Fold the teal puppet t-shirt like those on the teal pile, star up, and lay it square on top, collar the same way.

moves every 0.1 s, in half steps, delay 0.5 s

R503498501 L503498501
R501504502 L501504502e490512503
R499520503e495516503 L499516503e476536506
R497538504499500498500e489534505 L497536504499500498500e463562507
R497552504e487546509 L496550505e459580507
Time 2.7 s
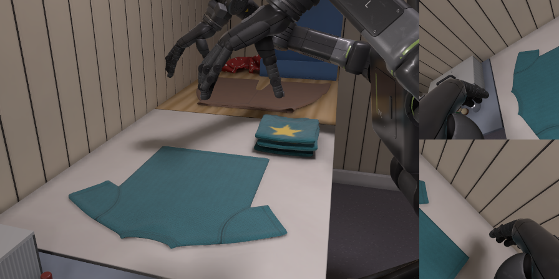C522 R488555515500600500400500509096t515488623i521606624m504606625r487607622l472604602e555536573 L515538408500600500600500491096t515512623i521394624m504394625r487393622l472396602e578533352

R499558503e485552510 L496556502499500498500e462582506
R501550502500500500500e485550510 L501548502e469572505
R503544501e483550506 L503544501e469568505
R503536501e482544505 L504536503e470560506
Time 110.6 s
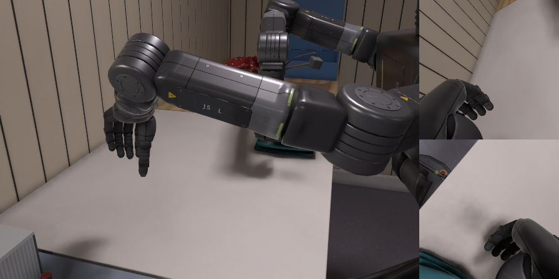C522 R544586494519577561477563426047t515516624i521578625m504578625r487578621l472580609e554521559 L470570410492600504535506406052t515486624i521420625m504420625r487420622l472417609e552541372

R476478492487500505500
R482482496490500503500
R491490500
R498496501
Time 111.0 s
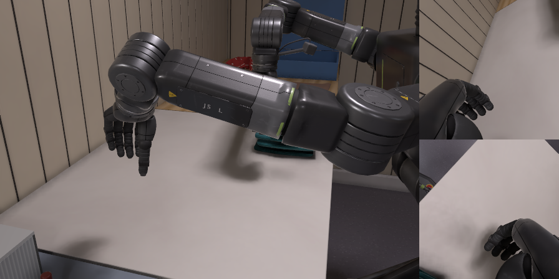C522 R538580489515586549475551418047t515516624i521578625m504578625r487578621l472580609e554521561 L470570410492600504535507406052t515486624i521420625m504420625r487420622l472417609e553541372

hold
hold
hold
B495500500
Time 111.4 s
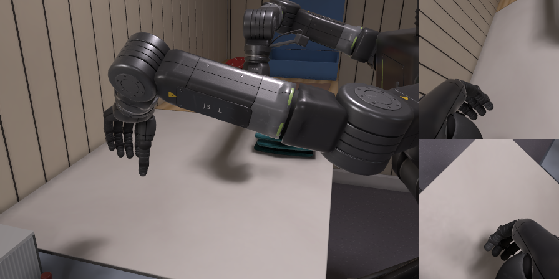C522 R532576487513590541473543414047t515516624i521578625m504578625r487578621l472580609e555522563 L470570410492600504535507406052t515486624i521420625m504420625r487420622l472417609e553541372

B482500500
B467500500
B453500500
B445500500
B442500500
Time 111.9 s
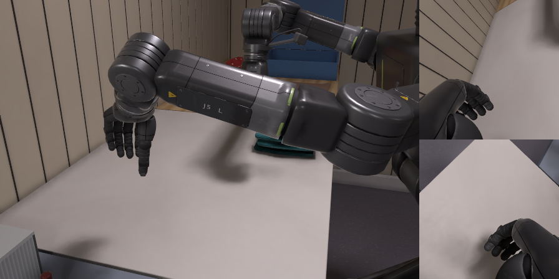C522 R532575487512590541473543414047t515516624i521578625m504578625r487578621l472580609e555522563 L470570410492600504535507406052t515486624i521420625m504420625r487420622l472417609e553541372

B445500500
B453500500
B465500500
B480500500
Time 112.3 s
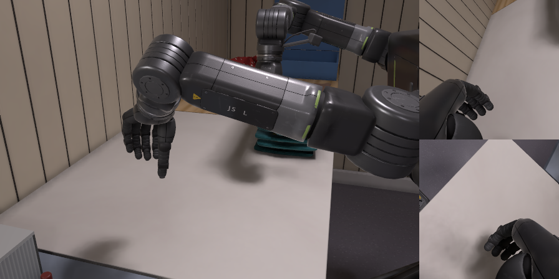C522 R544575486513590541473543414047t515516624i521578625m504578625r487578621l472580609e567521562 L481570409492600504535506406052t515486624i521420625m504420625r487420622l472417609e565541370

hold
hold
hold
hold
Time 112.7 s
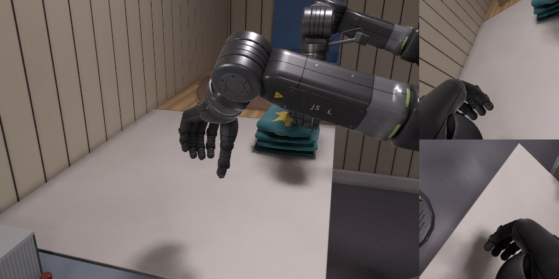C522 R568575484512591541473543414047t515516624i521578625m504578625r487578621l472580609e589522559 L505570407492600504535507406052t515486624i521420625m504420625r487420622l472417609e587541369

hold
hold
hold
hold
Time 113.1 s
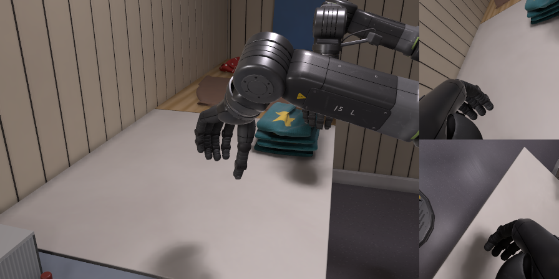C522 R572575483512590541473543414047t515516624i521578625m504578625r487578621l472580609e594522559 L510570406492600504535507406052t515486624i521420625m504420625r487420622l472417609e592541369

hold
hold
R505494509499506503500t500502500i500497500m500497500r500498500l500498500
R505490518496512506500t500508500i500492500m500491500r500492500l500493500
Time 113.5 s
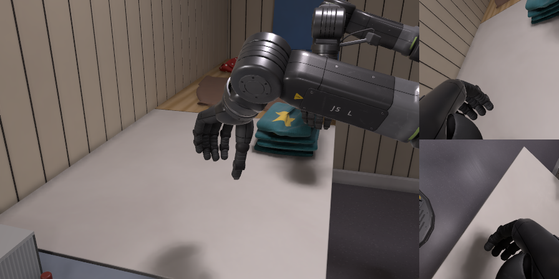C522 R572575483512590541473543414047t515516624i521578625m504578625r487578621l472580609e594522559 L510570406492600504535507406052t515486624i521420625m504420625r487420622l472417609e592541368

R503488523495516507500t500512500i500488500m500488500r500488500l500489500
R504486525495518507500t500511500i500488500m500488500r500488500l500489500
R503486528496520509500t500510500m500495500r500490500l500490500
R504486529496522509500t500502500i500495500m500495500r500495500l500495500
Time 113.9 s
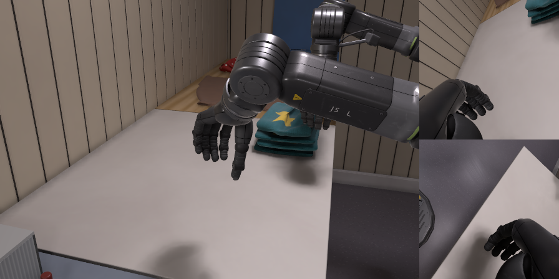C522 R572575483513590541473543414047t515516624i521578625m504578625r487578621l472580609e594522559 L509570406492600504535506406052t515486624i521420625m504420625r487420622l472417609e592541368

R504486534496524509500t500503500i500497500r500497500l500496500
R505484536494526510500t500499500i500499500m500499500
R504484538495526512500t501510497i500494498m500497498
R505484540495528512500t500501500i500499500m500499500
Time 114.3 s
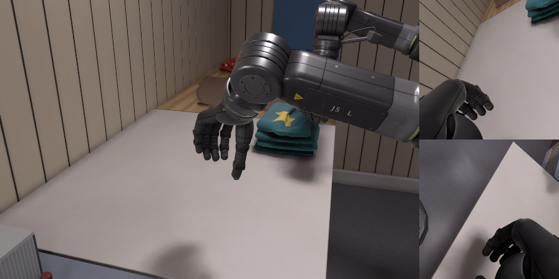C522 R572574487513592537463539416025t515526624i521567625m504566626r487567621l472569609e597521564 L510570406492600504535507406052t515486624i521420625m504420625r487420622l472417609e592541368

R506486542493530513500t500505499i500497499m500498499e537488542
R505486545493530513500t501513496i499493498m500496499
R506490546493530513500t499499501i500501500m500501500
R504492547493532513500t500502500i500499500m500499500
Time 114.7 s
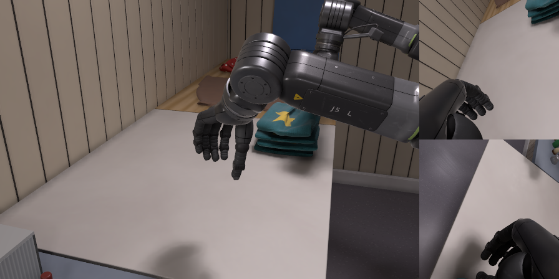C522 R572571493512594532447533422016t515530624i521562625m504561626r487562621l472563610e602519572 L509570406492600504535507406052t515486624i521420625m504420625r487420622l472417609e592541368

R503494550493534513500t499492503i501505502m500503501
R503496550494534510500i500503501
R504498552495536507500
R501498551495536507500
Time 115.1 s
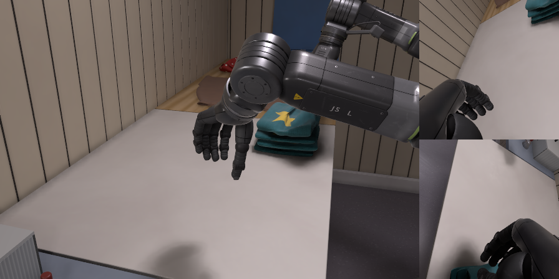C522 R573568501509596525429524433005t516538622i521557624m504559624r487561621l472563610e610517580 L509570406492600504535507406052t515486624i521420625m504420625r487420622l472417609e592541368

R499498552495534507500t500499500
R499498552494534505500e536504527
R499498552494534505500
R499498550496534505500
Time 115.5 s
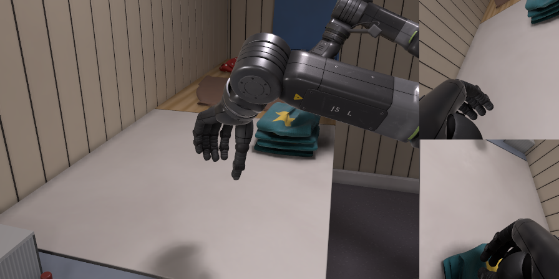C522 R573568510506598518414515451010t515535624i521559625m504560625r487561621l472563610e617518589 L509570406492600504535507406052t515486624i521420625m504420625r487420622l472417609e592541369

R499498550496532505500
R498498548496530505500
R498498548494530505500
R499498546496528505500
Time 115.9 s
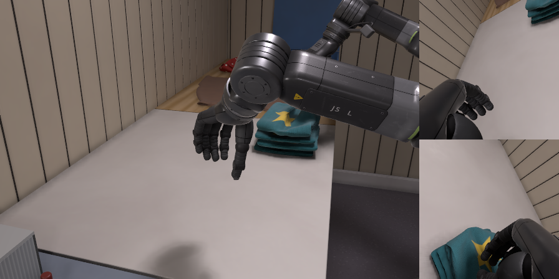C522 R573568521506599512404509473012t515533624i521560625m504561625r487561621l472563610e625520595 L509570406492600504535507406052t515486624i521420625m504420625r487420622l472417609e592541369

R498498544496526505500
R498498539496524505500
R498500537496524505500
R499500534497522504500
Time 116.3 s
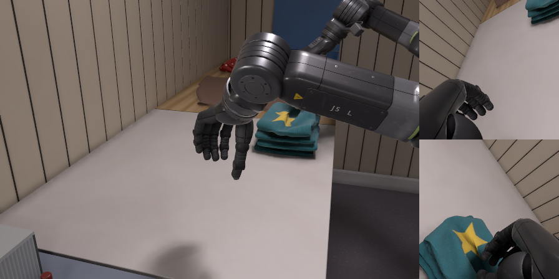C522 R572568530505600507400505496013t515533624i521560625m504561625r487561621l472563610e631522599 L510570407492600504535507406052t515486624i521420625m504420625r487420622l472417609e592541369

R498498532497520504500
R498498528499516503500
R499498516498510501500
R501498506
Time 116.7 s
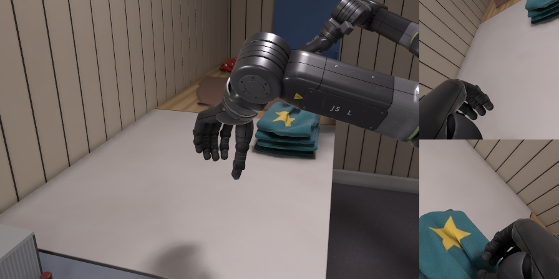C522 R571568539502600502401502514013t515533624i521560625m504561625r487561621l472563610e636525603 L510570407492600504535506406052t515486624i521420625m504420625r487420622l472417609e592541369

R503496501500500500500
hold
R502498499
hold
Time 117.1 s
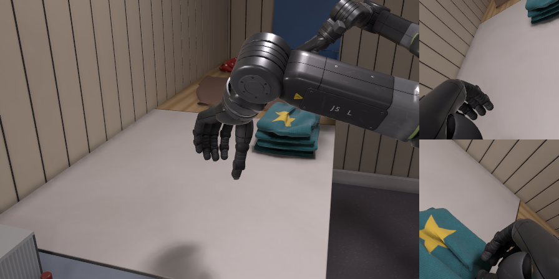C522 R571568546500600500404500528013t515533624i521560625m504561625r487561621l472563610e639527604 L510570407492600504535506406052t515486624i521420625m504420625r487420622l472417609e592541369

hold
R502498499
R501498497
hold
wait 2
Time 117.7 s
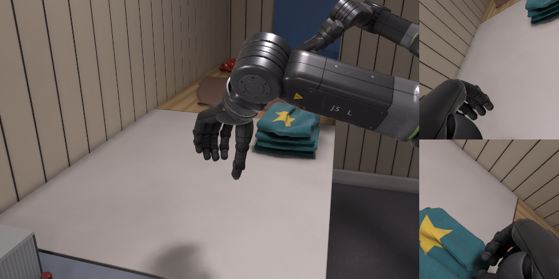C522 R570568546500600500404500530013t515533624i521560625m504561625r487561621l472563610e639527604 L510570407492600504535506406052t515486624i521420625m504420625r487420622l472417609e592541369

R500506496500502500500t500503500i500498500m500498500r500498500l500496500
R495514491500504500500t500504500i500496500m500496500r500495500e487490491
R494522488500506500500t500504500i500496500m500496500
R493524486500506500500t501510497i500495498m500498499
R493528486500506500500t500501500i500499500m500499500
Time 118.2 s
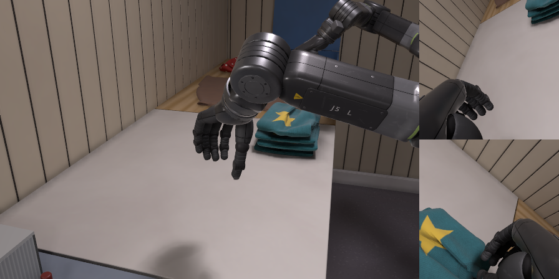C522 R570568546500600500404500530013t515533624i521560625m504561625r487561621l472563610e639527604 L510570407492600504535506406052t515486624i521420625m504420625r487420622l472417609e592541369

R494530488501508502500t501508497i500496498m500498499
R495534489501508502500t502516493i500491497m500495498
R498534492500508500500t500497501i500501501m500500501
R500536496t500497501i500501501m500502501
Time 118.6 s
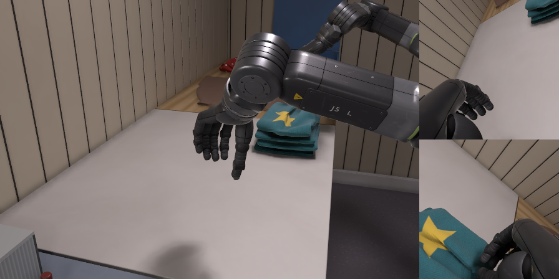C522 R569571544500600500405500532005t515537624i521557625m504557625r487557621l472559610e637526603 L509570407492600504535506406052t515486624i521420625m504420625r487420622l472417609e592541369

R502534499500504500500t500497501m500502501
R503532501t500496501i500501500
R503530501
R501526502
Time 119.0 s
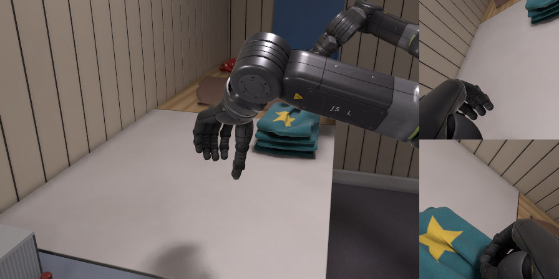C522 R567578542500600500407500537000t515545622i521554624m504554623r487556621l472559609e632527601 L510570407492600504535506406052t515486624i521420625m504420625r487420622l472417609e592541369

R501522502
hold
R502502499r500498500l500498500
Rt500506499i500497499m500499500r500495500l500495500
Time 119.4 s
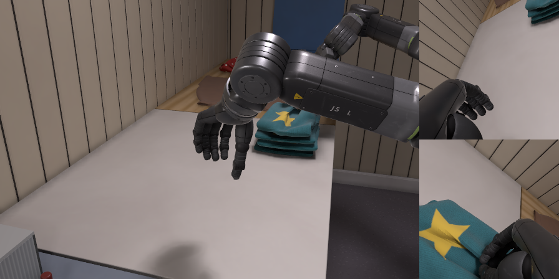C522 R567585541500600500408500540001t515540623i521555625m504556625r487556621l472559609e629529600 L510570407492600504535506406052t515486624i521420625m504420625r487420622l472417609e592541368

Rt501511496i500494498m500498499
Rt501513496i499494498m500497499
Rt501507497r500498500l501498500
R503498501t500494502i500502501m500502501r500505500l501504500
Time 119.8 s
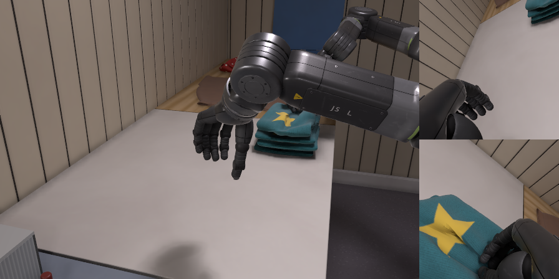C522 R567589541500600500408500540003t515538624i521556625m504556625r487556621l472559610e629531601 L509570407492600504535506406052t515486624i521420625m504420625r487420622l472417609e592541368

R504498503t500493502l500505500
hold
hold
hold
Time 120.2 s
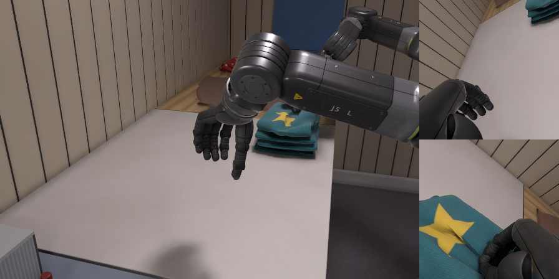C522 R567589541500600500408500540000t515545622i521554625m504554624r487551621l472554610e628531600 L510570407492600504535506406052t515486624i521420625m504420625r487420622l472417609e592541368

hold
R500500500t500494500i500506500m500506500r500506500l501506500
R498500501500498500500t500488500i500512500m500511500r500510500l500507500
Rt500484500i500516500m500515500r500512500l500512500
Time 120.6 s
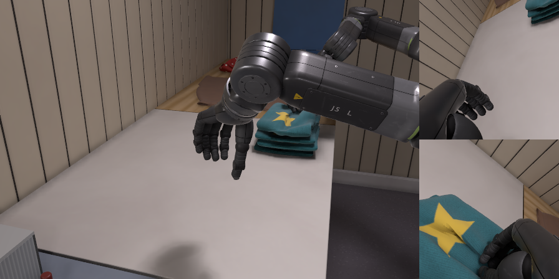C522 R567589541500600500408500540003t515538624i521556625m504556625r487556621l472559610e629531601 L510570407492600504535506406052t515486624i521420625m504420625r487420622l472417609e592541368

R501500502498498501500t500482500i500518500m500517500r500514500l499517500
R501502502t500482500i500518500m500518500r500516500l499519500
R499502503500498500500t500482500i500518500m500519500r500520500l500517500
Rt500482500i500518500m500521500r500521500l502514498
R500500500500498500500t500481500i500516500m500521500r500520500l502513496
R500502500t500482499i500517499m500518500r500515500l500515493
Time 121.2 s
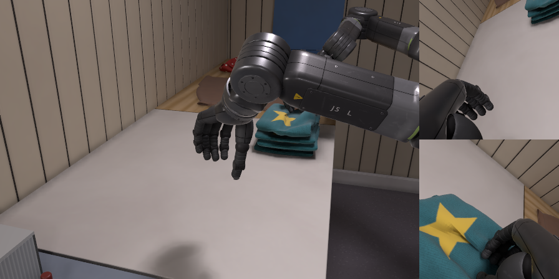C522 R567589541500600500408500539024t515528624i521566625m504566625r487566621l472566610e629532601 L510570407492600504535506406052t515486624i521420625m504420625r487420622l472417609e592541369

R498502501500498500500i500512498m500510500r500509500
Ri500506499r500507500
R500500500500498500500r500504500
R500500500
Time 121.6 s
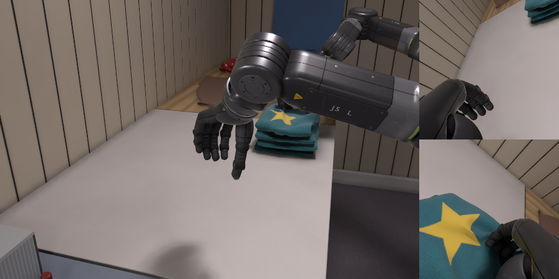C522 R566590542500600500407500538069t515506624i521589626m504590625r487589622l472589609e629532601 L510570407492600504535506406052t515486624i521420625m504420625r487420622l472417609e592541369

R499502503500498500500
hold
R501502502500498500500
R500500500e500494500
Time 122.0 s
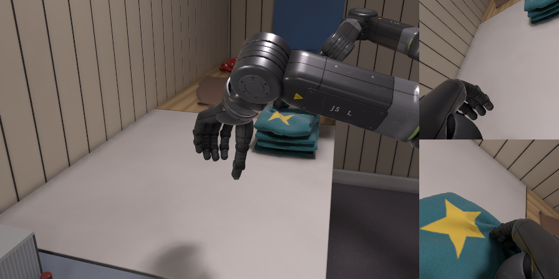C522 R566590542500600500407500537096t515488623i521606624m504606625r487605622l472602604e629532601 L510570407492600504535506406052t515486624i521420625m504420625r487420622l472417609e592541369

R498502501500498500500
hold
R500502500
R498500501499498503500
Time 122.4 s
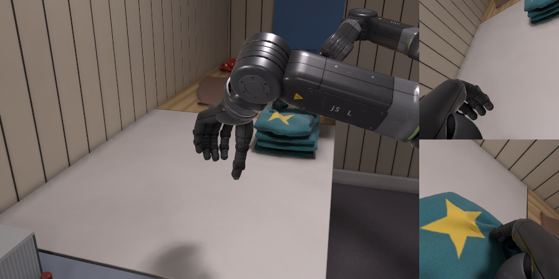C522 R565591542501600500407500536096t515488623i521606624m504606625r487607622l472602603e629533601 L510570407492600504535506406052t515486624i521420625m504420625r487420622l472417609e592541369

R498500501
R501502502500498500500
R501502502
R498500501500498500500
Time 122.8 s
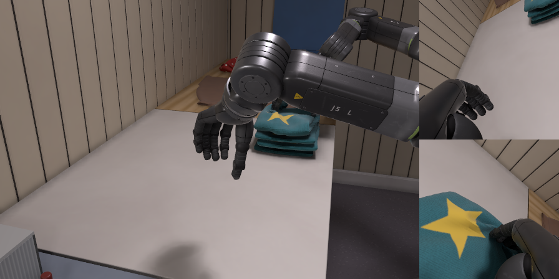C522 R565591542501600500406501534096t515488623i521606624m504606625r487607622l472603603e629532601 L510570407492600504535506406052t515486624i521420625m504420625r487420622l472417609e592541369

R498500501500498500500m500499500
hold
R501498502500498500500
R498498501m500501500
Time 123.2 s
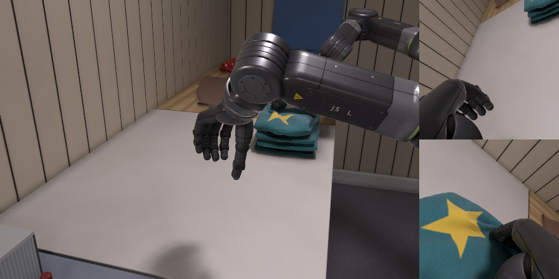C522 R564592542500600500406500533096t515488623i521606624m504606625r487607622l472603603e630533601 L510570407492600504535506406052t515486624i521420625m504420625r487420622l472417609e592541369

hold
R498498501500498500500i500501500
hold
hold
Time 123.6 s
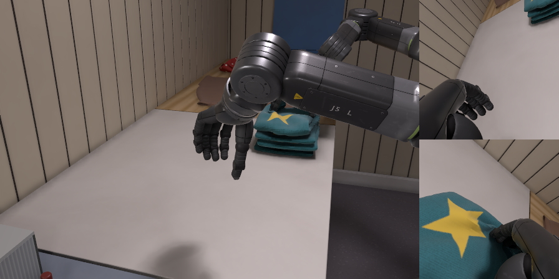C522 R564592542500600500405500532096t515488623i521606624m504606625r487607622l472603603e630533601 L510570407492600504535506406052t515486624i521420625m504420625r487420622l472417609e592541369

R500500500500498500500
R498500501
R499500503499498498500
R501498502
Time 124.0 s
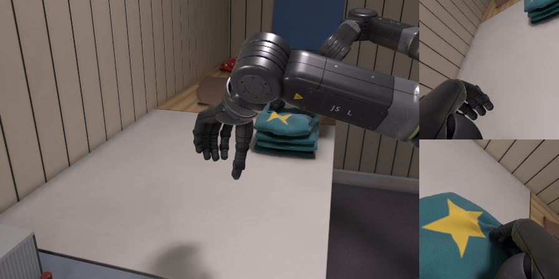C522 R563592542500600500405500531096t515488623i521605624m504606625r487607622l472603603e630533601 L510570407492600504535506406052t515486624i521420625m504420625r487420622l472417609e592541369

hold
hold
Ri500502499m499501500
hold
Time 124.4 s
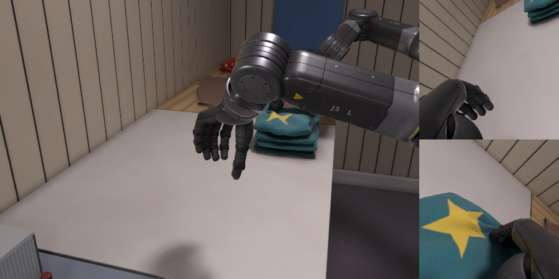C522 R563592543500600500405500530096t515488623i521605625m504606625r487607622l472603603e630533601 L510570407492600504535506406052t515486624i521420625m504420625r487420622l472417609e592541369

Ri500503499
Rm500501500
Ri500504498
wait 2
Ri500502500
Rm501501500
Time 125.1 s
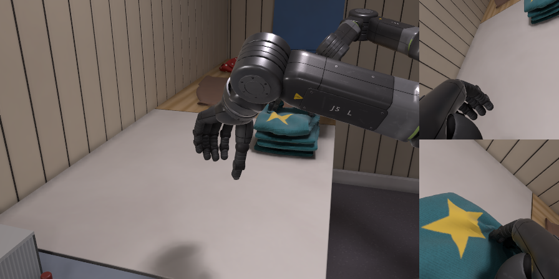C522 R563592543500600500405500530096t515488623i521604625m503606625r487607622l472603603e630533602 L510570407492600504535506406052t515486624i521420625m504420625r487420622l472417609e592541369

hold
hold
hold
hold
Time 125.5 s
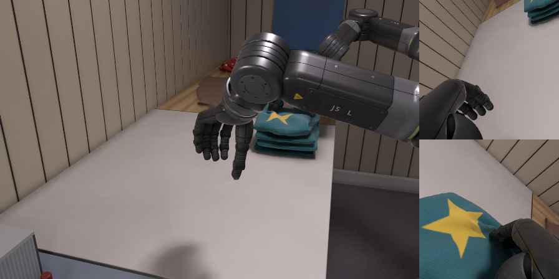C522 R563592543500600500405500530096t515488623i521604625m504607625r487607622l472603603e630533602 L510570407492600504535506406052t515486624i521420625m504420625r487420622l472417609e592541369

hold
Ri500499500
Rm500500499
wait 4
Rm499500501
hold
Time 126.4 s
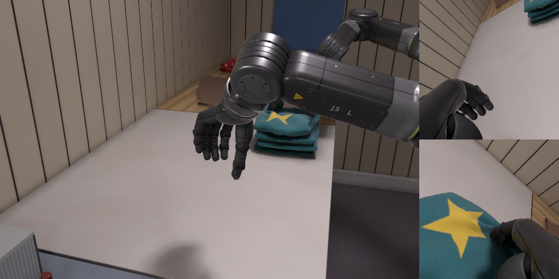C522 R563592543500600500405500530096t515488623i521605624m504606625r487607622l472603603e630533602 L510570407492600504535506406052t515486624i521420625m504420625r487420622l472417609e592541369

hold
hold
hold
hold
hold
hold
Rm501500500
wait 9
Rm499500499
hold
hold
Rm500501500
hold
Rm500501501
Rm500500501
R504498500
R508498498
R510498497
R510498497499500498500
R512498496
R512496496
R512496496499500498500
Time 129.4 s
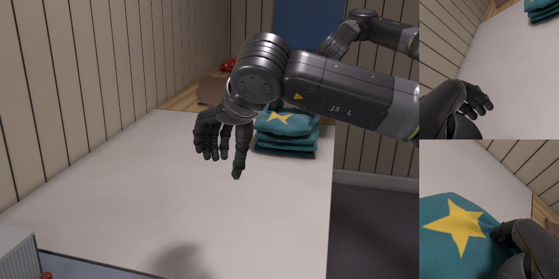C522 R563592543500600500405500530096t515488623i521605624m504607626r487607622l472603603e630533602 L510570407492600504535506406052t515486624i521420625m504420625r487420622l472417609e592541369

R512496496m501499500
R512498496499500498500
R512498496499500498500
R510498497
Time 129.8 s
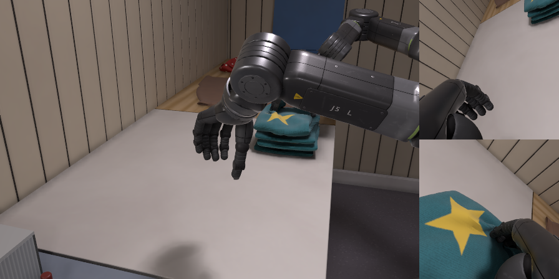C522 R565592542501600500404501530096t515488623i521605624m504607626r487607622l472603603e630533602 L509570407492600504535506406052t515486624i521420625m504420625r487420622l472417609e592541369

R510498497499500498500
R508498498m499500499
R506492499
R504480500
